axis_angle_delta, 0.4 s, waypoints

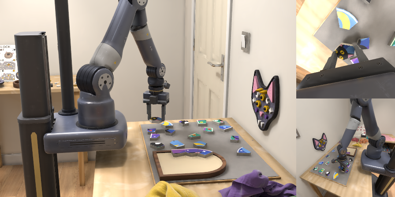R 326 220 77, 0 1 -100, 89 -46 0, 56. Base. Camera 89 -1400 611, 12 96 -26, 99 -13 -1

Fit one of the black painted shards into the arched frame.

position: 4.1 -14.4 0.1; rotation: -0.15 -0.05 0.99 3.4; gripper: 5.1
base: 0.0 0.0 0.0
